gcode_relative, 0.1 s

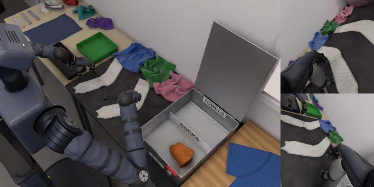R 439 -136 978, 0 0 -100, 79 61 0, 49, tips 15 15 124, 21 79 125, 4 79 125, -12 80 122, -27 82 110. L 442 260 896, 0 0 -100, -97 24 0, 50, tips 15 -14 124, 21 -79 125, 4 -79 125, -12 -80 121, -28 -82 109. Base. Camera -26 -738 2062, 41 46 -79, 73 -68 -1

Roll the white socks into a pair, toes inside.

T1 G91 G1 X-5.0 Y16.5 Z-6.4 A-0.2 B0.0 C3.0 S49.6
T2 G91 G1 X-6.2 Y-2.1 Z-15.3 A-0.2 B-0.1 C-0.6 S49.5
